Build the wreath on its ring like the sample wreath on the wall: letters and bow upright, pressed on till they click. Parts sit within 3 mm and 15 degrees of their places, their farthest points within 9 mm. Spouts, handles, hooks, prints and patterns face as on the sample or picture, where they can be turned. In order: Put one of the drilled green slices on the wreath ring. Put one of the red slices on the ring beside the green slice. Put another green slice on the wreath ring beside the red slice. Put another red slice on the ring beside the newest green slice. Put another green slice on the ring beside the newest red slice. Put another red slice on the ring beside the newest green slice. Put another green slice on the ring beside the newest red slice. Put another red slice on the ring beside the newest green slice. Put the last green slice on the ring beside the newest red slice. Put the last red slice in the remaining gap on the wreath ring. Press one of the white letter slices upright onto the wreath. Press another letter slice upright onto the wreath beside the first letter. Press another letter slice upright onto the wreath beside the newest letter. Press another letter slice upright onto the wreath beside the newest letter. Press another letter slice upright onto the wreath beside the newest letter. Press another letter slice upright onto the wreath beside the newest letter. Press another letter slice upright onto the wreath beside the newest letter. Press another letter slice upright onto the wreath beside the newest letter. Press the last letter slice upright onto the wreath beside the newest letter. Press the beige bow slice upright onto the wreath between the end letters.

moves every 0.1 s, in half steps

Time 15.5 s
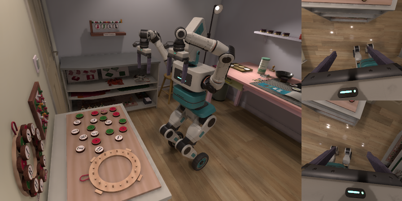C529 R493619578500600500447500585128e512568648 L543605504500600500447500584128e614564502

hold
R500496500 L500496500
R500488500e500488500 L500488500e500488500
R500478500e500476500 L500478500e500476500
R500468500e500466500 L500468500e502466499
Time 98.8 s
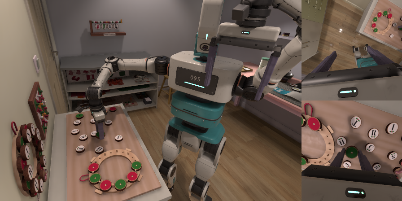C529 R435667441500600501452500588053e445588511 L559555362500600500419500558128e625514386

R519502391498478501500
R516504403498478501500
R514508417498478501500
R512514438498480501500
R509516457500484500500
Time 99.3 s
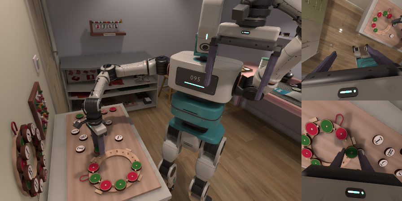C529 R440669413500600500434500575053e444592488 L559555362500600500419500558128e625514386

R505518476
R501518488498496501500
R500514496
R500510500
hold
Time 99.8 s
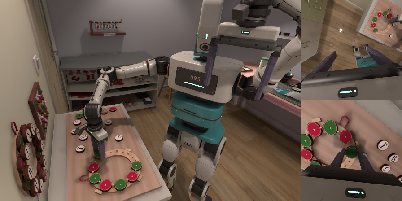C529 R441673410500600500430500572053e445594484 L559554362500600500419500558128e625514386

hold
hold
R500510500
R499518498
R500518500
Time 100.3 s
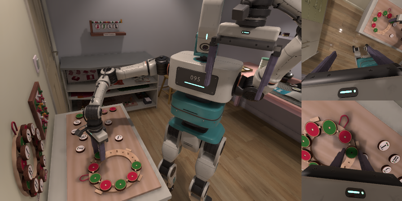C529 R441676410500600500430500572053e445595484 L559554362500600500419500558128e625514386

R500512500
R500510500
R501512502
R501516502
R502520504
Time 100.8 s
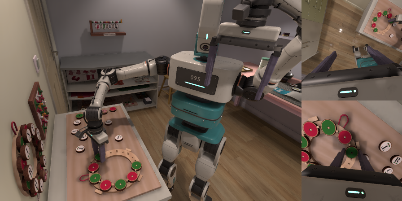C529 R441678410499600499431500572053e446596484 L559554362500600500419500558128e625514386

R502522504
R502522505
hold
R501518506
hold
hold
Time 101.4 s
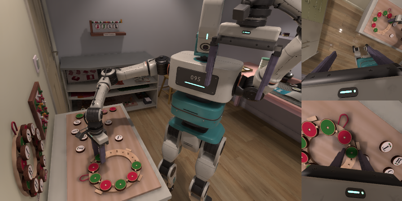C529 R441679410499600499431500572053e446597484 L559554362500600500419500558128e625514386

R502510504e499494494
R501504502504500498510e500494496
R500502500504500498508e501498493
R500502500502500499500
hold
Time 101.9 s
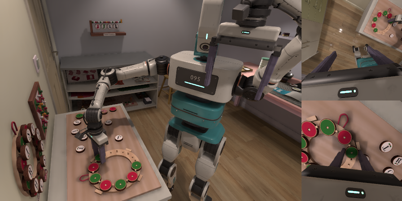C529 R441679410500600500431500572062e446595483 L559554362500600500419500558128e625514386

hold
hold
R500496500
R500480500
R499464503
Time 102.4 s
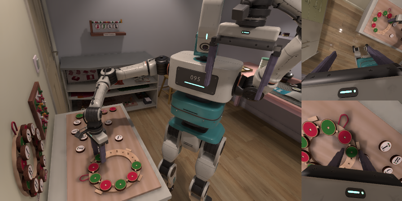C529 R441676410500600500431500572061e446595483 L559554362500600500419500558128e625514386

R495454518500502500500
R488456538500506500500
R480466559499508498500
R474480579501510497500
R472492594502510499500
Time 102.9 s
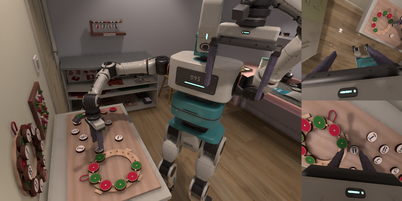C529 R436667425500600500436500577061e444590496 L559554362500600500419500558128e625514386

R468498600500508500500
R466498600500508500500
R467500602502510499500
R467502602502510499500
R467500602500510500500
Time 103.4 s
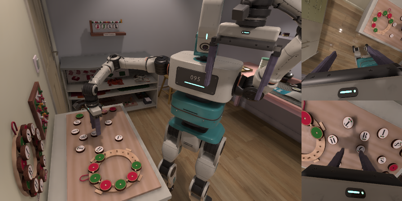C529 R428667450500600500442500581061e448587521 L559554362500600500419500558128e625514386

R468500602500510500500
R468500602502510499500
R467500602502510499500
R466500600500510500500
R467500602500510500500
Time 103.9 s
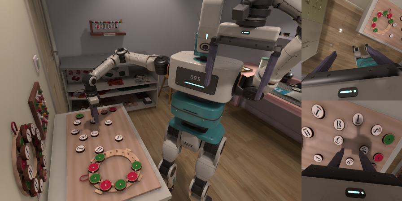C529 R418667480501600500451501587061e457581540 L559554362500600500419500558128e625514386

R467502602502510499500
R467504602502510499500e531490541
R468506600501510502500
R471512587501510502500
R475520577502508499500
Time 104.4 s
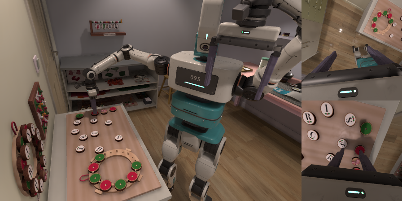C529 R409669507501600500459500591061e465577549 L559554362500600500419500558128e625514386

R479526557500508500500
R485528540501506502500
R493524525
R499520512500502500500
R499512503500502500500
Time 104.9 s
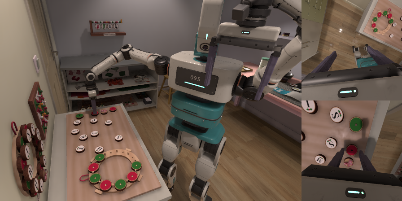C529 R407676515501600500463500593061e465577550 L559554362500600500419500558128e625514386

hold
hold
hold
R500516500
R500532500
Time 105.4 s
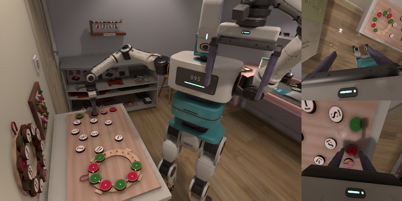C529 R407677515500600500463500593061e465577549 L559554362500600500419500558128e625514386

R500530500
R498516501
R500506500
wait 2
R500500500500500500471
hold
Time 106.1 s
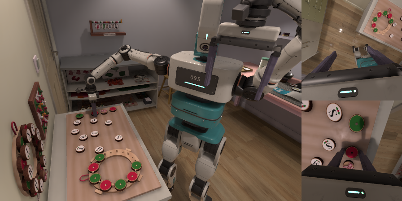C529 R407681515501600500463500593061e463578548 L559554362500600500419500558128e625514386

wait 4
R500500500500500500490
R500500500500500500490
R500498500500500500490
R500482500
R501464497
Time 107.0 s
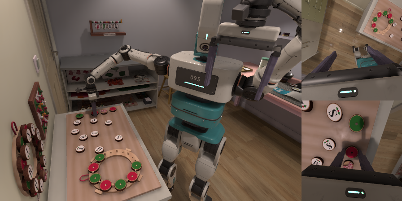C529 R407680515500600500463500593053e464578548 L559555362500600500419500558128e625514386

R507448486
R516442467
R526454445
R535474430500500500500
R541488416
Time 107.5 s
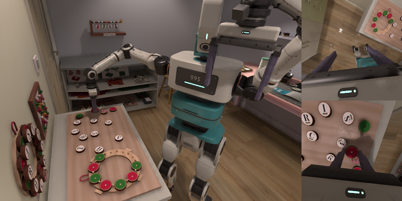C529 R412668504500600500463500593053e466576550 L559554362500600500419500558128e625514386

R545496410
R545498408
R545500408
R546500407
R546502407
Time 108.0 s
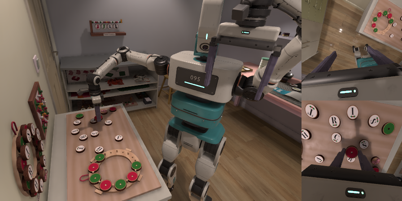C529 R424667478500600500463500593053e459580542 L559554362500600500419500558128e625514386

R545500408
R545500408
R545500408e464518439
R545500408e467514431
R545498408
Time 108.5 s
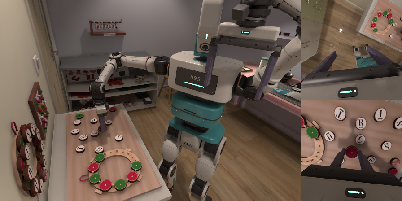C529 R437667453500600500463500593053e449585526 L559554362500600500419500558128e625514386

R545500410
R545502410
R545504408
R540506419
R534508433
